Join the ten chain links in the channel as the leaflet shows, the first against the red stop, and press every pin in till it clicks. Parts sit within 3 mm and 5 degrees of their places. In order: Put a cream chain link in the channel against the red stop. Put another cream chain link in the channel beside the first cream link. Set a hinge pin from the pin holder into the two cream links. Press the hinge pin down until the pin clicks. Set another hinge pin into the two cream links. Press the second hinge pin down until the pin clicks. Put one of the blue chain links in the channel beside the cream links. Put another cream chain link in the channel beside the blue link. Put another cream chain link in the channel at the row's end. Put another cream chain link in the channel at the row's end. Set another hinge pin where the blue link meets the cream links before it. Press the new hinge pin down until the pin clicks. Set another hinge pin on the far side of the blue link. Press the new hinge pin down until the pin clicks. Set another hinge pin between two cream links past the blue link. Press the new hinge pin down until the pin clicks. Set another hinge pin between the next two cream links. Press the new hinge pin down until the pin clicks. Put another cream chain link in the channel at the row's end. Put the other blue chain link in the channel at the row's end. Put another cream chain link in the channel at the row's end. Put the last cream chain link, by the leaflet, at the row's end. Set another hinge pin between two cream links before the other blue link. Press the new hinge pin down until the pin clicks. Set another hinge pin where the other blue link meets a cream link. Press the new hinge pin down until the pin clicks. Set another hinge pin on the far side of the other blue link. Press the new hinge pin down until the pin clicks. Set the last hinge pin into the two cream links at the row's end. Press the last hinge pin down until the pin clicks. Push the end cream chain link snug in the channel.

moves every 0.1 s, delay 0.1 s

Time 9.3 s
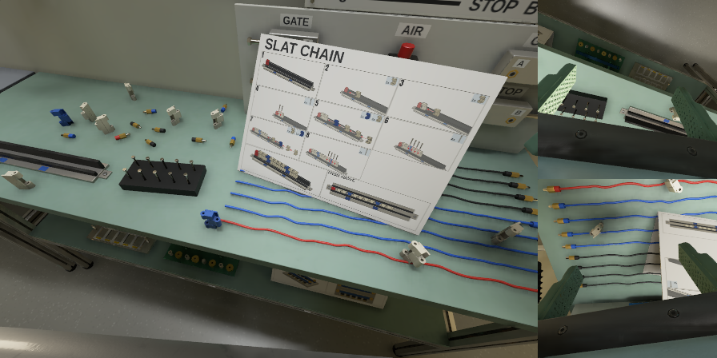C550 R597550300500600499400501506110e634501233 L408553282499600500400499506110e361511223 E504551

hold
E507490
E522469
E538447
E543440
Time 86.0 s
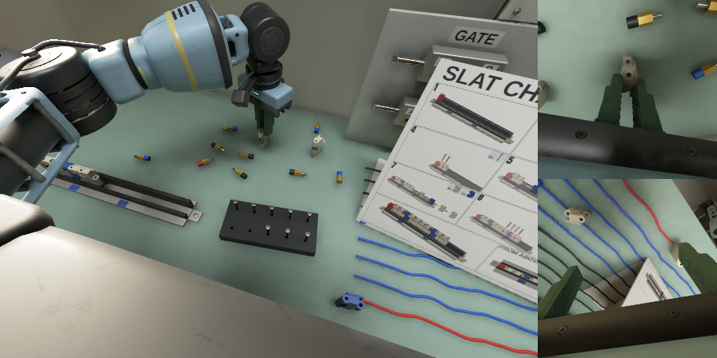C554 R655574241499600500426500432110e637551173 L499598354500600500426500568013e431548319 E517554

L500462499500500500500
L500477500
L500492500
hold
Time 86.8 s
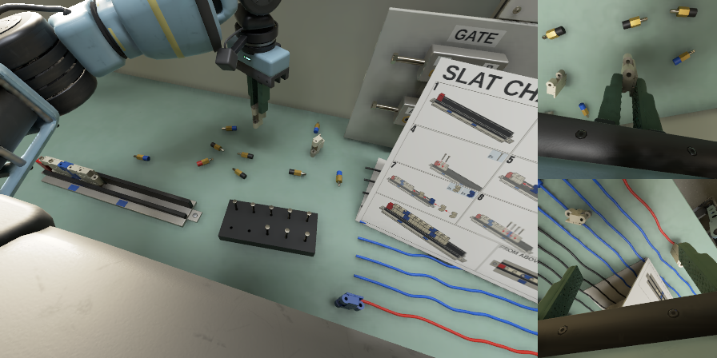C554 R655574241499600500426500432110e636551173 L494581351500600501430499571013e428539319 E517554

L452497475499512500500
L451497475499513501500e449499483
L451498475499513501500
L451499475499512500500
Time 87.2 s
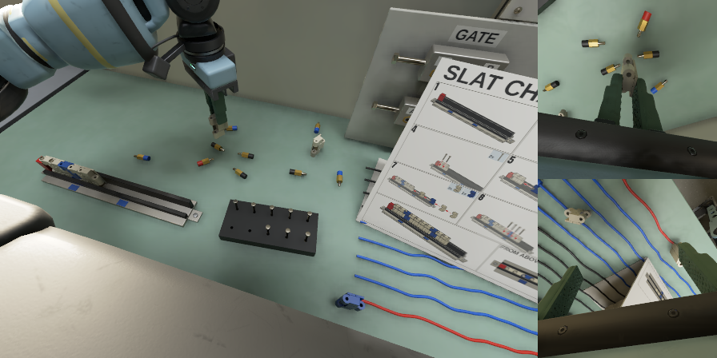C554 R655573240499600500426500432110e637551173 L474580341500600501444499583013e406540314 E517554

L450500474499512500500
L450501475499513500500
L451502475499513500500
L451503475499512500500
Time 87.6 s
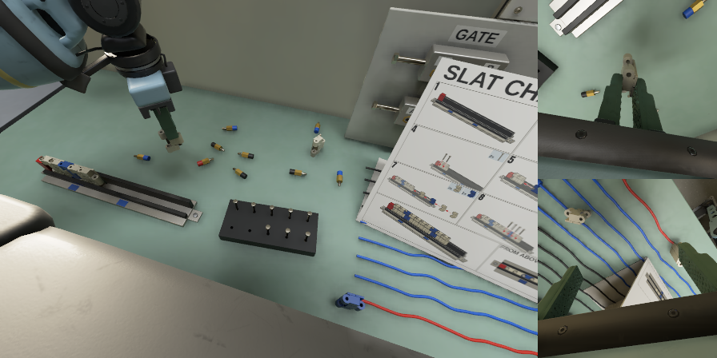C554 R655573240499600500426500432110e637551173 L452580330501600500460500592013e386541302 E517554

L451504475500512500500
L451506475500512500500
L452507475499512501500
L458507478499511501500
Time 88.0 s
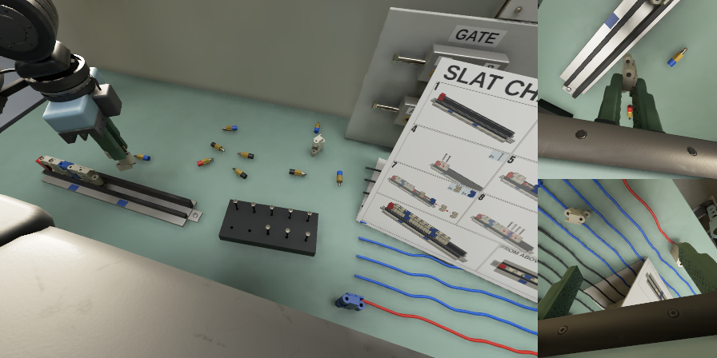C554 R655573240499600500426500432110e637551173 L431582319501600500478500597013e368541282 E517554

L466506483500509500500
L481503490
L494501496
hold
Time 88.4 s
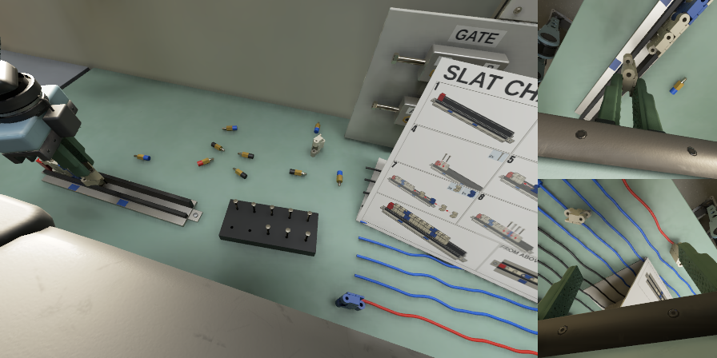C554 R655573241499600500426500432110e637551173 L419584312500600500488500599013e359539265 E517554

hold
hold
hold
L501502504500511500500
L501504508500522500500
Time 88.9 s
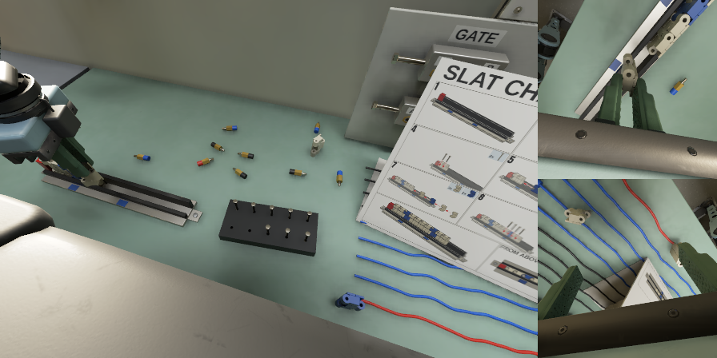C554 R655573240499600500426500432110e637551173 L419584312500600500488500599013e359539265 E517554

L501505510500526500500
L501507509500526500500
L500515506500518500500
L500521503500508500500
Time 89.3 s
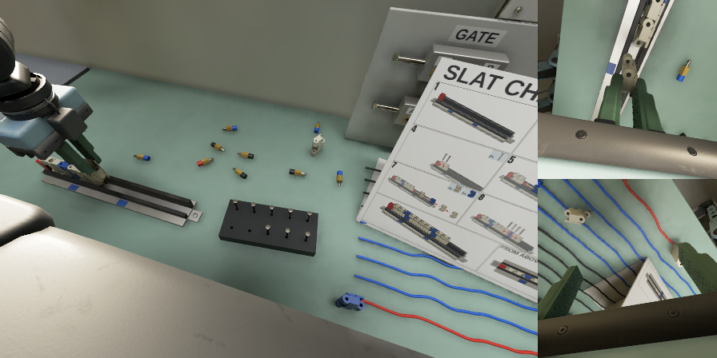C554 R655573240499600500426500432110e637551173 L420586316500600500524500597013e360540268 E517554

L500519503501503500500
L501514503
L501514502
L500515502
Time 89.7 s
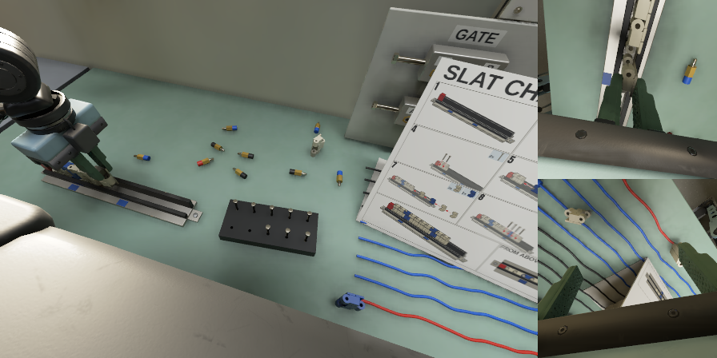C554 R655573241499600500426500432110e637551173 L420594317500600500532500595013e361541268 E517554

L498511502
L496504503
L493501504
L490501505
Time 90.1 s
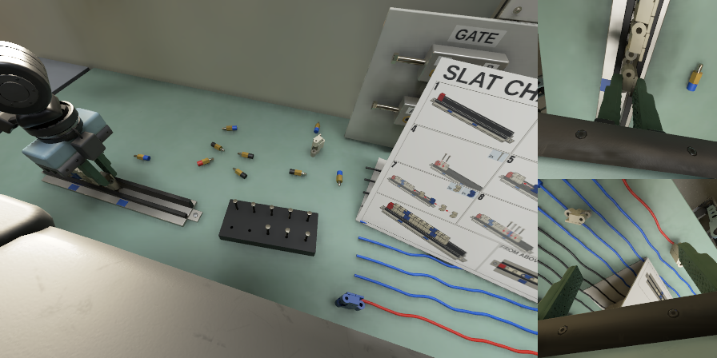C554 R655573241499600500426500432110e637551173 L419598317500600499532500595013e360541268 E517554

L489501505
L490501505
L493501504
hold
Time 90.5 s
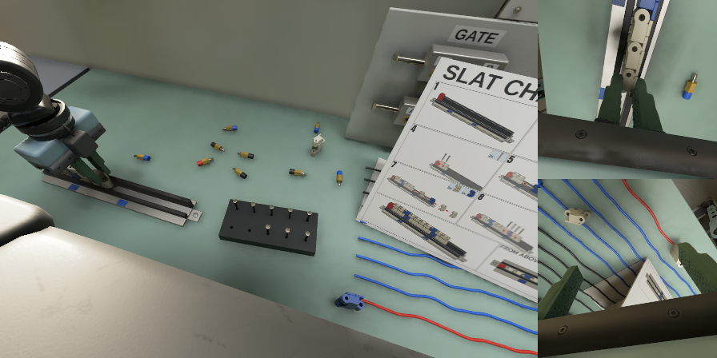C554 R655573241499600500426500432110e637551173 L415598319500600499532500595013e359540266 E517554

hold
hold
L497501502500499501513
hold
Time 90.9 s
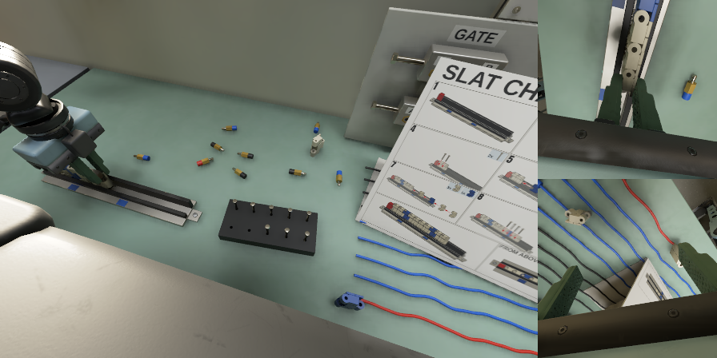C554 R655573241499600500426500432110e636551173 L415598319501600499532500595014e359540266 E517554

hold
L500499500501500500500
L504491499501499500500
L509477498500497500500
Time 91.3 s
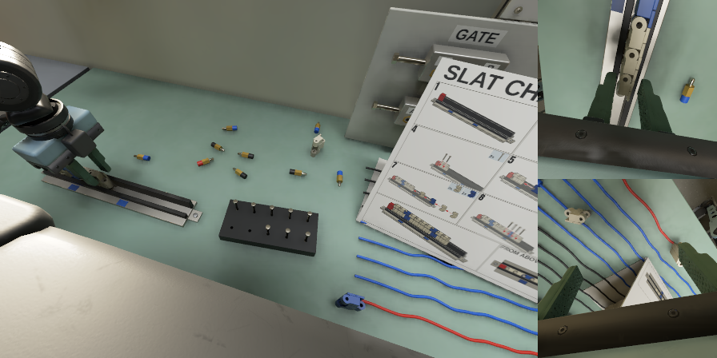C554 R655573240499600500426500432110e637551173 L415598319500600500531500595026e359540266 E517554

L520474495500492500496
L536483491500485500500
L548493488500481500500e516503535
L552497487500480501500
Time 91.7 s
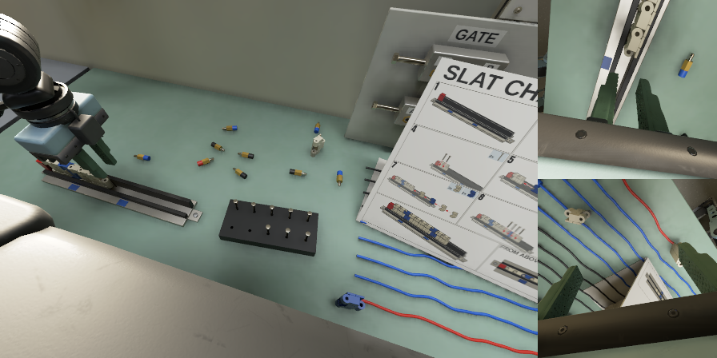C554 R655573241500600500426500432110e637551173 L427589316500600500515500599022e362541271 E517554

L551497486500480500500
L550499485499479500500
L550500485499479500500
L551501484500479500500e538502540
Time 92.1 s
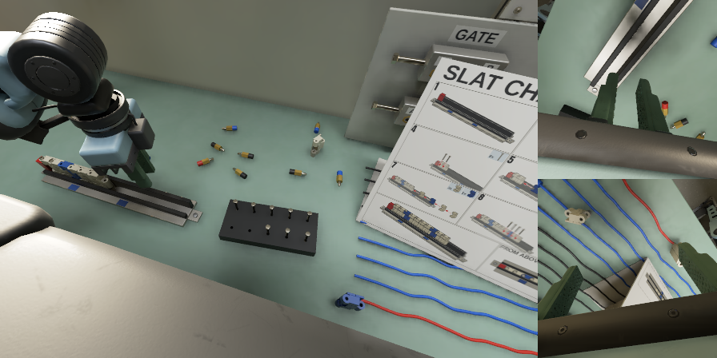C554 R655573241500600500426500432110e637551173 L449588310499600500484500599022e373543289 E517554

L551501484500479500500
L550500483500479499500
L549501481500479499500
L548502481501479500500
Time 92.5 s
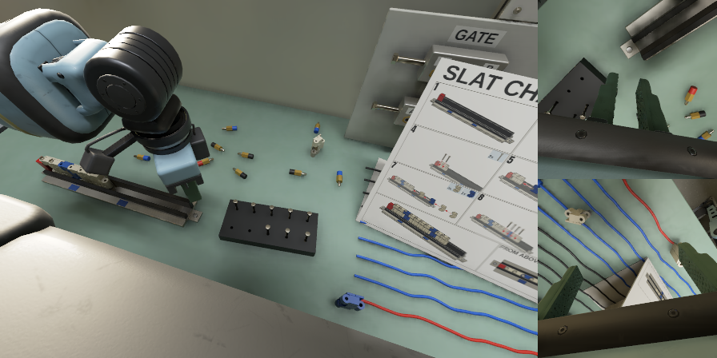C554 R655573241500600500426500432110e637551173 L471589303500600500455500589022e392544306 E517554

L549503481500479500500e556499524
L549503480500479499500
L545504481500481499500
L539504484500484499500
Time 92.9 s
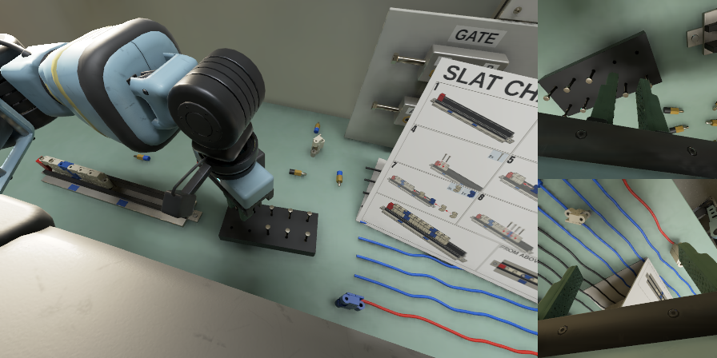C554 R655573241500600500426500432110e637551173 L492590294500600500429500571022e416544317 E517554

L527503489500489500500
L512501495500495500500
L502500499
hold
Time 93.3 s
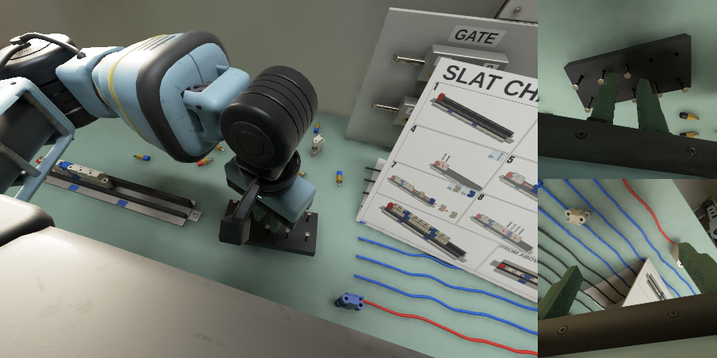C554 R655573241499600500426500432110e637551173 L501591290499600500421500561022e431545319 E517554

hold
L500511501
L500521501501500499500
L500518500
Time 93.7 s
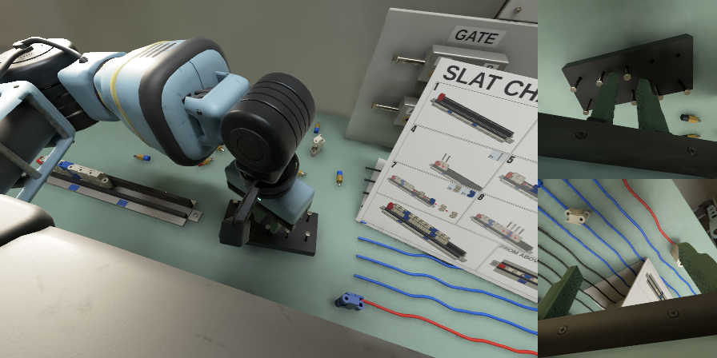C554 R655573241499600500426500432110e637551173 L501594290500600500421500561022e430546319 E517554

L500508500
L500502500
hold
L500500500500500500478
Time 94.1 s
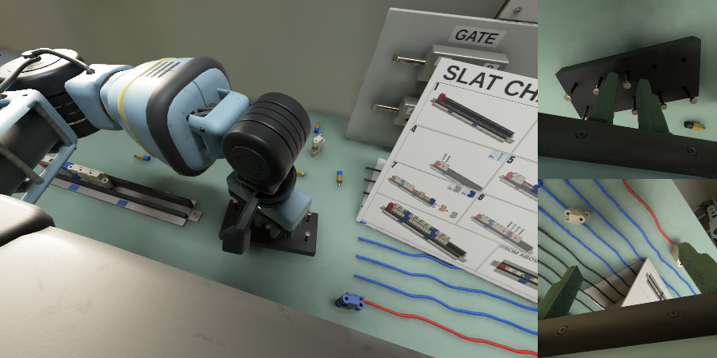C554 R655573241499600500426500432110e637551173 L501597290501600500421500561022e430549319 E517554

hold
hold
hold
L500497500
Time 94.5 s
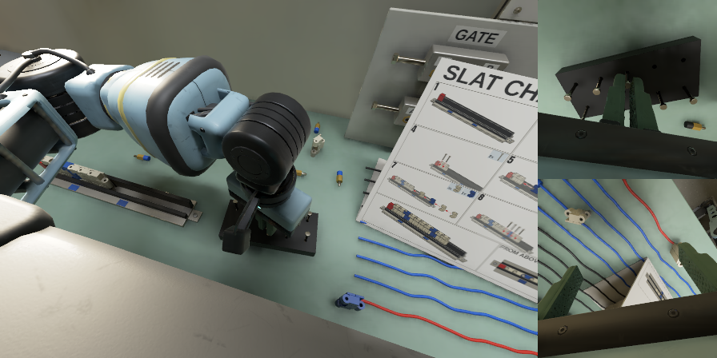C554 R655573241499600500426500432110e637551173 L501597290501600500421500561007e430549319 E517554

L500484500
L500470499
L500464499
L500468499e502478501
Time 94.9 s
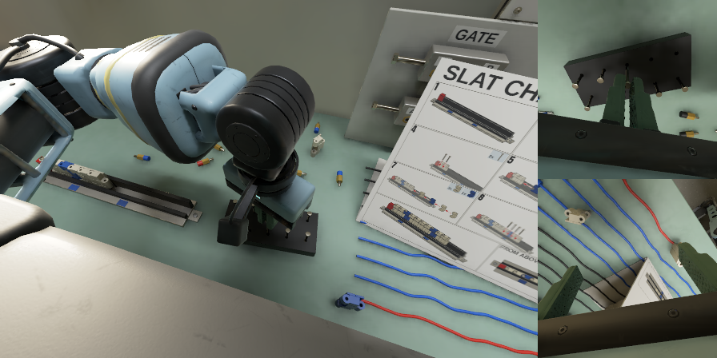C554 R655573241499600500426500432110e637551173 L501589290501600501421500561007e430545319 E517554

L500481500
hold
hold
hold
L500500500
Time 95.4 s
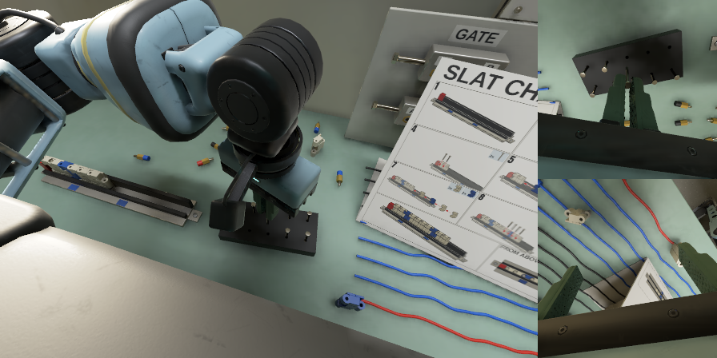C554 R655573240499600500426500432110e637551173 L501582290501600501421500561007e431539319 E517554

L497499501
L482497507
L465494513499500500500
L454494516
L450494517
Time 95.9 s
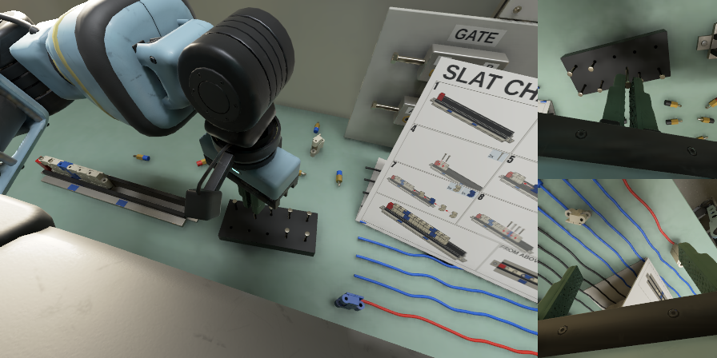C554 R655573240499600500426500432110e636551173 L493580293501600500421501561007e421539318 E517554

L449495518
L449496518
L449498518e446499469
L448498518e448497464
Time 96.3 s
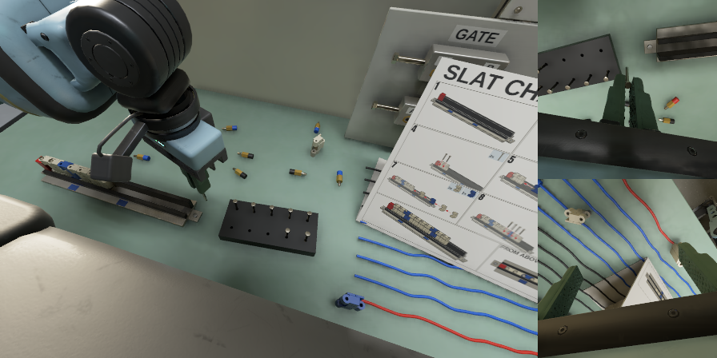C554 R655573240499600500426500432110e637551173 L472578301501600500421501561007e396540309 E517554

L448498517
L448499517
L448500517
L448499516499500500500
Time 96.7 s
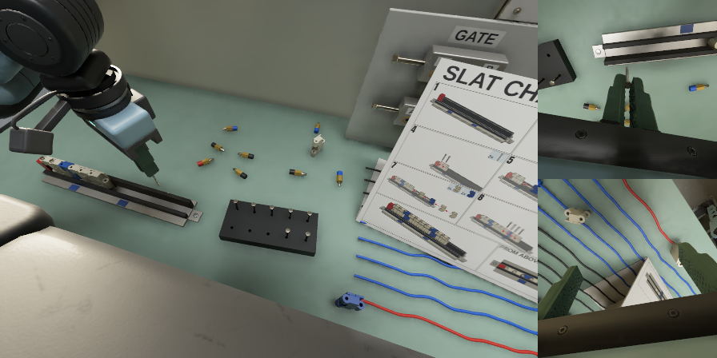C554 R655573241499600500426500432110e637551173 L449578309500600500421500561007e376540292 E517554

L449500515
L448501515
L448502515
L448502515
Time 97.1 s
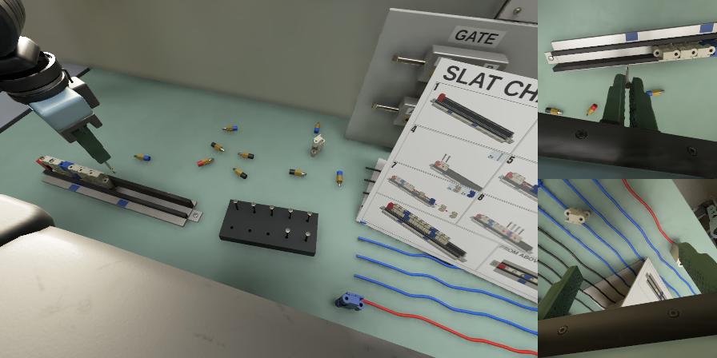C554 R655573241499600500426500432110e637551173 L426578315501600499421501561007e363540274 E517554

L448504515
L450506515
L456506514501499500500
L464506511
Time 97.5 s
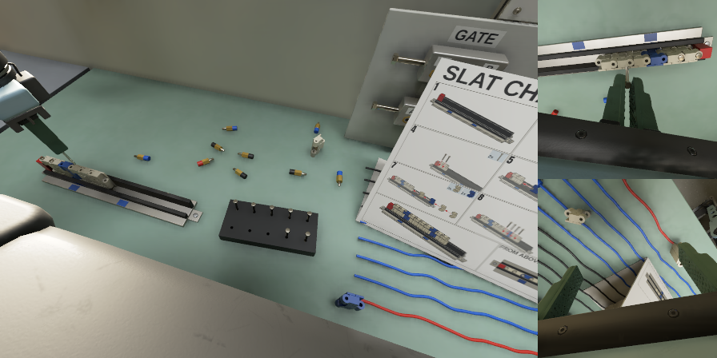C554 R655573241499600500426500432110e637551173 L404580322500600499421501561007e358538262 E517554

L479504507
hold
L500500500
hold
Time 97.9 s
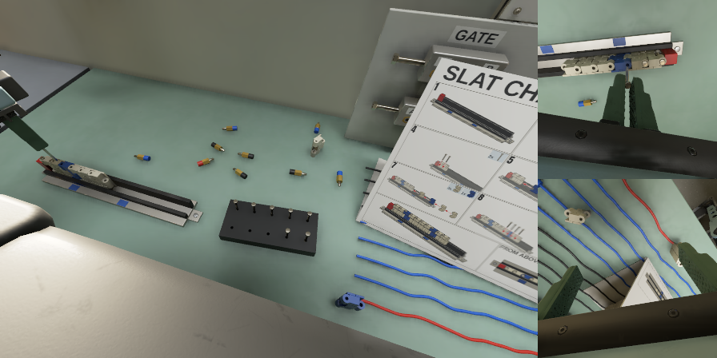C554 R655573241499600500426500432110e637551173 L394581325500600500420500560007e357537258 E517554

hold
hold
L500504500
L499508500e499504500
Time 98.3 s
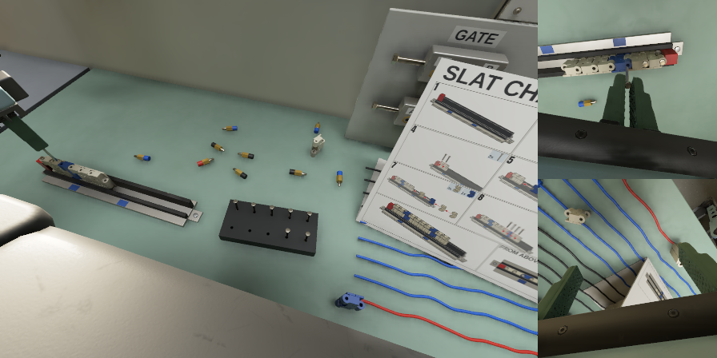C554 R655573241499600500426500432110e637551173 L394582325500600500420500560007e357537258 E517554

L499508501
L500506502
L500505501
L500505500
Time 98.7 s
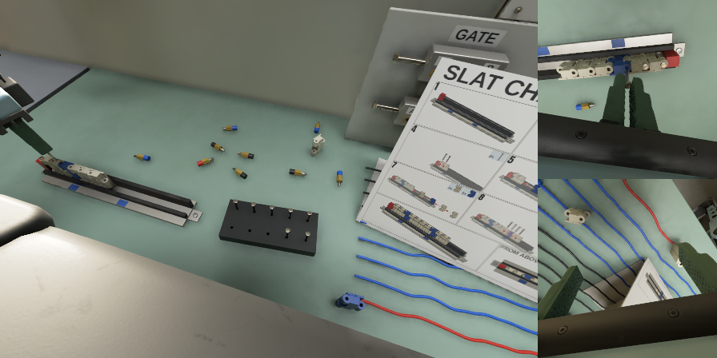C554 R655573240499600500426500432110e637551173 L393585325500600500420500560007e357538258 E517554

hold
hold
hold
L500510500
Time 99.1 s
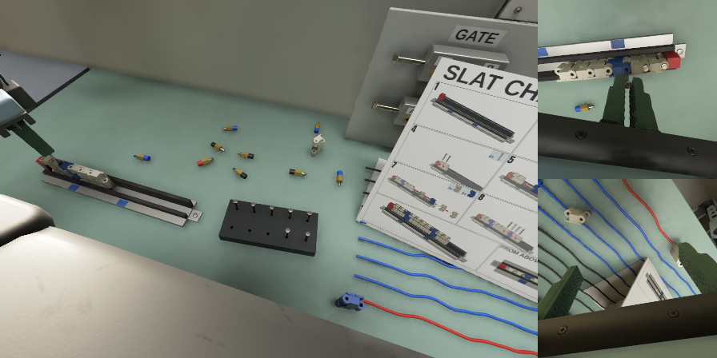C554 R655573240499600500426500432110e637551173 L393586325500600500420500560007e357538258 E517554

L500518500
L500515500
L500508500500500500510
L500504500500500500509
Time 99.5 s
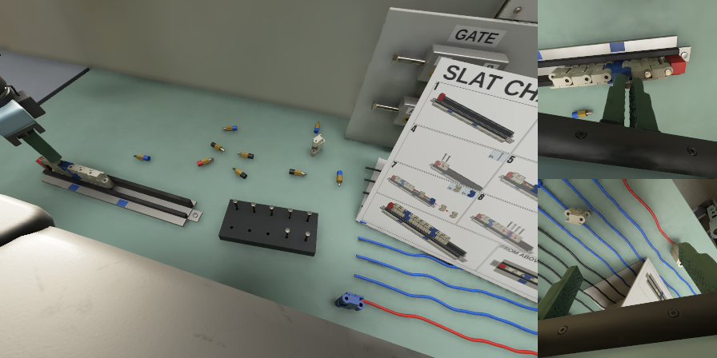C554 R655573241499600500426500432110e637551173 L393590325500600500420500560007e357538258 E517554

hold
hold
L500499500
L500494500
L500489499
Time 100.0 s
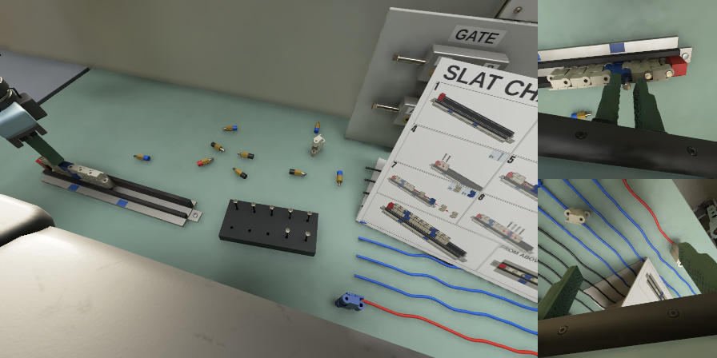C554 R655573240499600500426500432110e637551173 L393591325500600500420500560016e357538257 E517554

L500492499
L500496500
hold
hold
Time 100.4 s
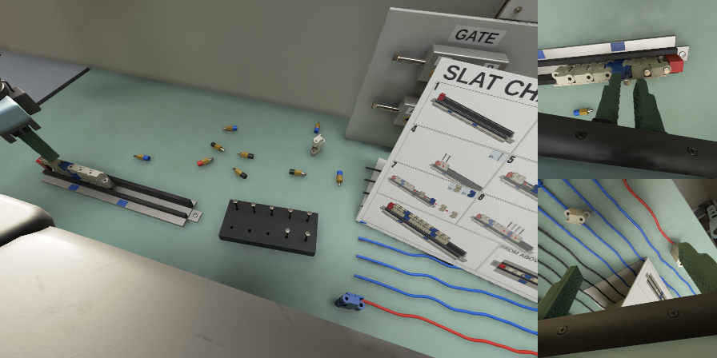C554 R655573240499600500426500432110e637551173 L393588325500600500420500560016e357538257 E517554

L500500500500500500484
hold
hold
hold
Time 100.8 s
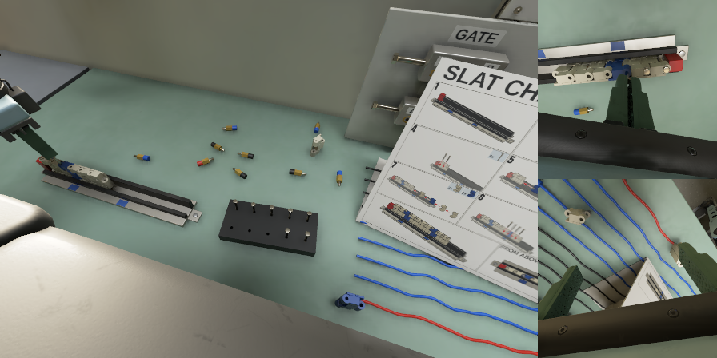C554 R655573240499600500426500432110e637551173 L393588325500600500420500560000e357538257 E517554

L500501500
L500506500
L500511500
L500513500
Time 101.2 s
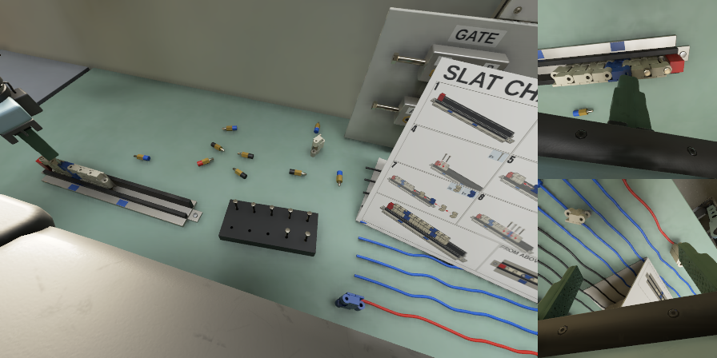C554 R655573241499600500426500432110e637551173 L393589325500600500420500560000e357538257 E517554

L500517499
L499518500
L499517500
L500512500
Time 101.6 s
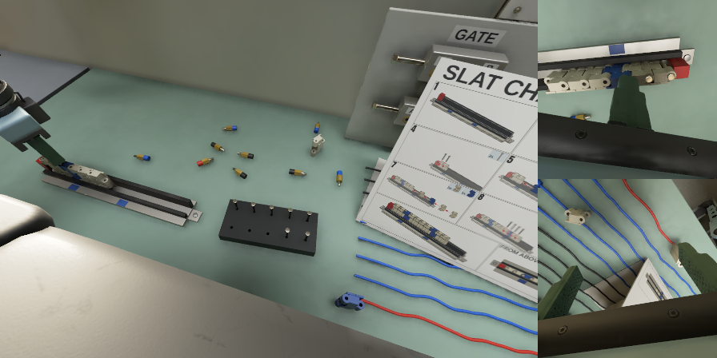C554 R655573241499600500426500432110e637551173 L393594325500600500420500560000e357538257 E517554

hold
hold
L500496500
L503484499
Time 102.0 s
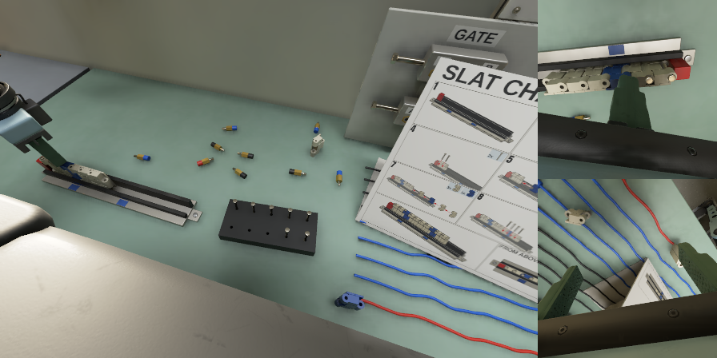C554 R655573241499600500426500432110e637551173 L393594325500600500420500560000e357538258 E517554

L517481496
L533487491500500501522
L544494489
L548498489
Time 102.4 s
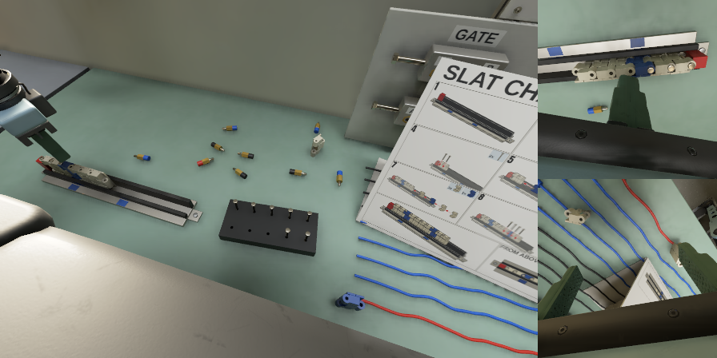C554 R655573241499600500426500432110e637551173 L403588323500600500420500560006e358538260 E517554

L549500489
L549500489
L550501488e515504534
L550502488
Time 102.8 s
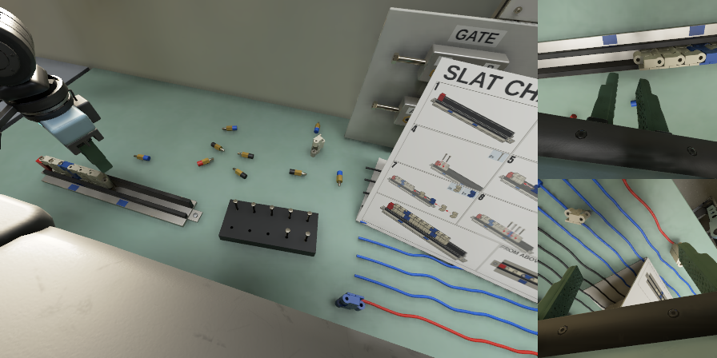C554 R655573240500600500426500432110e637551173 L425588318500600500420500560022e362541271 E517554

L550501489
L550502488
L550501488
L550501488500501500500
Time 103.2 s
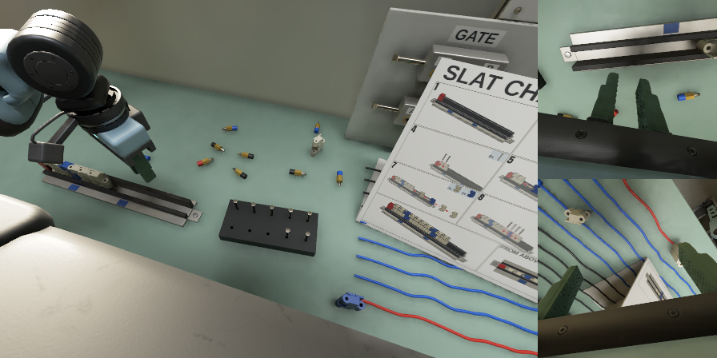C554 R655573241500600500426500432110e637551173 L447589312500600500420500560022e372543288 E517554

L549502488e540503537
L549503488e545502535
L550503489e547503532
L549503489e548504528
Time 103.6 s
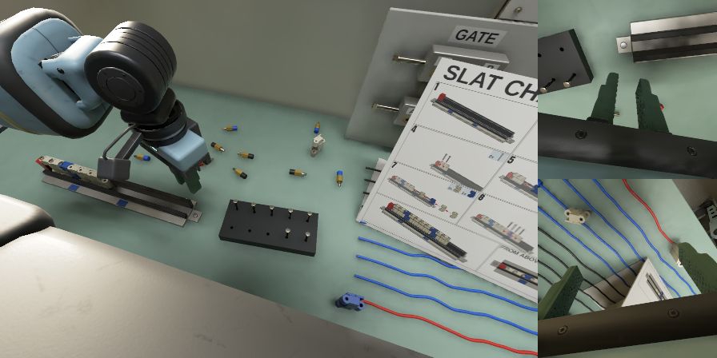C554 R655573240500600500426500432110e637551173 L468589307499600500421500561022e390544304 E517554

L543504490
L534504492
L519502495
L506501498
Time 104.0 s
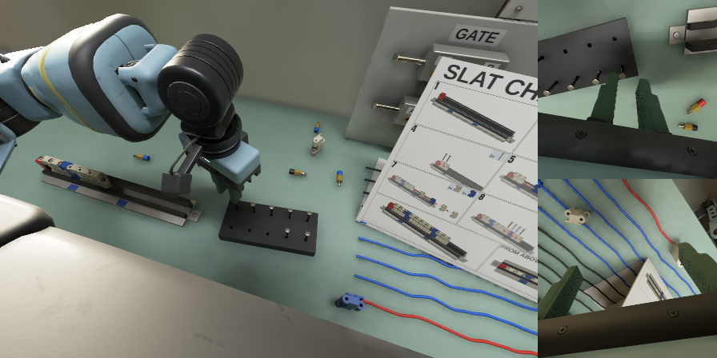C554 R655573240499600500426500432110e637551173 L485590303500600499421500561022e409546314 E517554

hold
hold
L500511500
L500520500501500500500
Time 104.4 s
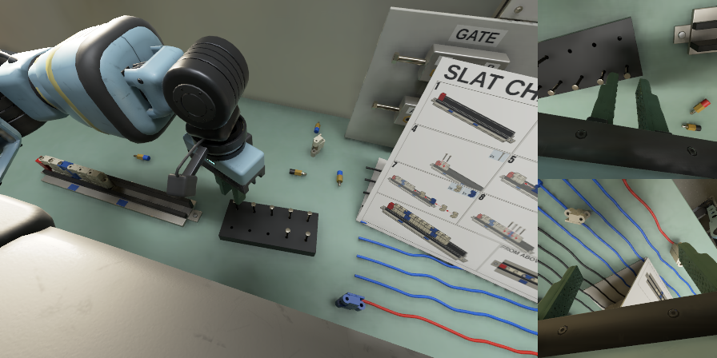C554 R655573240499600500426500432110e637551173 L486591303500600500421500561022e410546315 E517554

L500516500
L500507500
hold
L500501500
